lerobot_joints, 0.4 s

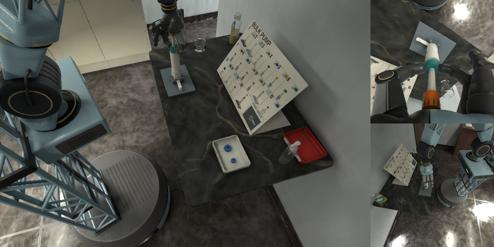R joints 13 28 35 123 -28 37 -57, 567 151 949, 0 -1 -100, -15 99 -1, 26, tips 0 -26 157, 30 95 177, 0 23 160, -30 95 177. Torso joints 512. Camera 202 -561 1551, 27 48 -83, 84 -54 -4
{"j1.pos": 12.9, "j2.pos": 28.4, "j3.pos": 35.3, "j4.pos": 123.1, "j5.pos": -27.9, "j6.pos": 36.5, "j7.pos": -56.7, "grip.pos": 17, "thumb_x.pos": 0.0, "thumb_y.pos": -26.1, "thumb_z.pos": 157.3, "index_x.pos": 30.3, "index_y.pos": 94.6, "index_z.pos": 176.6, "middle_x.pos": 0.0, "middle_y.pos": 22.9, "middle_z.pos": 159.6, "ring_x.pos": -30.3, "ring_y.pos": 94.5, "ring_z.pos": 176.6, "t1.pos": 511.5}

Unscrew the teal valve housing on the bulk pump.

{"j1.pos": 22.1, "j2.pos": 32.4, "j3.pos": 46.7, "j4.pos": 123.0, "j5.pos": -37.4, "j6.pos": 40.4, "j7.pos": -94.7, "grip.pos": 7, "thumb_x.pos": 0.0, "thumb_y.pos": -11.9, "thumb_z.pos": 150.3, "index_x.pos": 30.3, "index_y.pos": 94.5, "index_z.pos": 176.7, "middle_x.pos": 0.0, "middle_y.pos": -1.7, "middle_z.pos": 146.5, "ring_x.pos": -30.3, "ring_y.pos": 94.4, "ring_z.pos": 176.7, "t1.pos": 511.0}
